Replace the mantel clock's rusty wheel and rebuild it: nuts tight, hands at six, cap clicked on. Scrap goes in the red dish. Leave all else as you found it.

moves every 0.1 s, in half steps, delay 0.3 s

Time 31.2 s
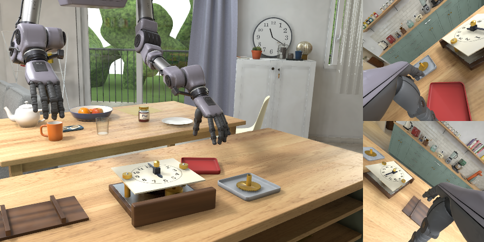C513 R411553494500600500558500419096t515488623i526605624m505606625r484606622l460602603e359518584 L523584546500600500442500582096t515512623i526395624m505394625r484394622l460398603e467509629

hold
R494492494 L507496505
R485480484500498500500 L519488513
R471462468500494500500 L534472529
R458446457500492500500 L548454545
R447434447500490500500 L553436555
R441428441500490500500 L554420562
R441426441500490500500 L545410563
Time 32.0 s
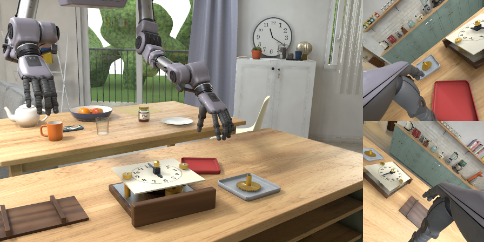C513 R405546489500600500561500420096t515488623i526605624m505606625r484606622l460602603e353515577 L529579551500600500442500582096t515512623i526395624m505394625r484394622l460398603e468512633

R442426441500490500500 L537406562
R444428444500490500500 L530402558
R444430444500490500500 L525398554
R453442453501492498500 L519396549
R464456464501494498500 L515390546
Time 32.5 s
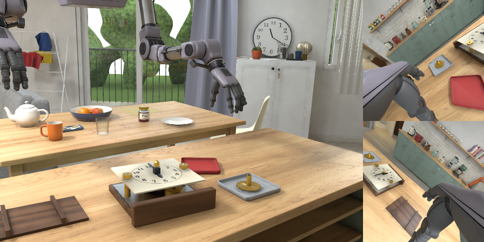C513 R390527474500600500568500426096t515488623i526605624m505606625r484606622l460602603e336500560 L540556567500600499442501582096t515512623i526395624m505394625r484394622l460398603e471517645

R480474478500496500500 L512388538
R493490491 L509392529
L506410519
L503434510
L501462503
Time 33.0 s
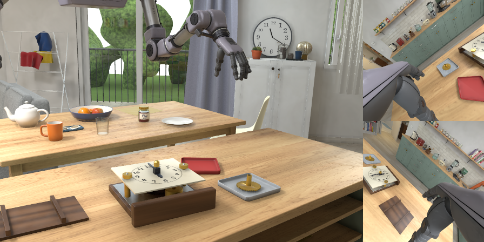C513 R383517466500600500571500430096t515488623i526605624m505606625r484606622l460602603e332490553 L543529577500600499442501582096t515512623i526395624m505394625r484394622l460398603e479516648

hold
hold
hold
L500500500
Rm500498500
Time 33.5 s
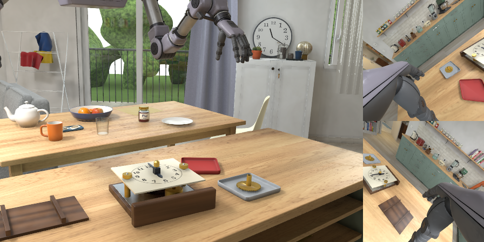C513 R383518466500600500571500430096t515488623i526605624m505606625r484606622l460602603e332490553 L544520579500600500442500582096t515512623i526395624m505394625r484394622l460398603e482514646

Rm500481499r501490501l500498501
Rm500456485r504458494l505476507
Rm500445462r505437467l511447495
Ri500499500m500460456r503450447l512440467
Rr501479458l507463454
Rr500496480l501490466
Ri500501500m500499494r500499493l499502485
